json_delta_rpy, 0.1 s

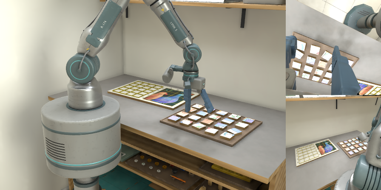R 258 -400 134, 0 0 -100, 0 100 0, 90. Base. Camera -933 -968 652, 78 53 -33, 56 -83 0

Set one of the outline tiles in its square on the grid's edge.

{"arm": {"position": {"x": 6.1, "y": -4.5, "z": -0.5}, "rotation": {"roll": 0.3, "pitch": 0.0, "yaw": -0.3}, "grip": 0.62}}
